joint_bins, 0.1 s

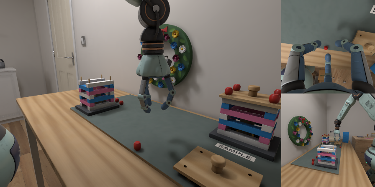R joints 31 21 112 10 37 71, 387 -230 131, 6 0 -100, -34 -94 -2, 44, tips 0 -30 147, 26 15 147, -26 15 146. Torso joints 268. Base. Camera 53 -525 283, 67 70 -25, 73 -69 1

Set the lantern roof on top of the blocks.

136 136 118 128 132 125 79 128 128 128 128 128 128 128 128 128 128 128 128 128
